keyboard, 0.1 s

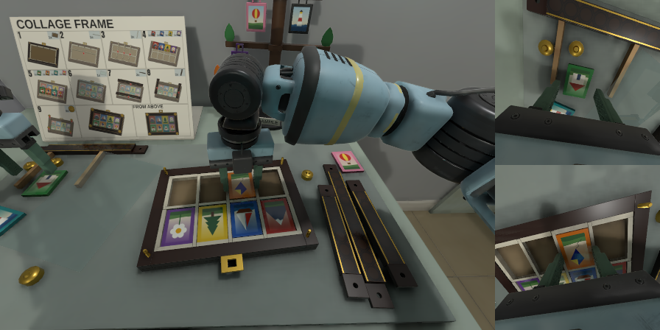R -13 326 276, 0 100 1, 99 0 12, 54. L -469 308 305, 1 100 0, 100 0 5, 65. Base. Camera 371, 0 70 71, 100 0 0

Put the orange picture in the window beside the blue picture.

R> x4 L> f4 s1
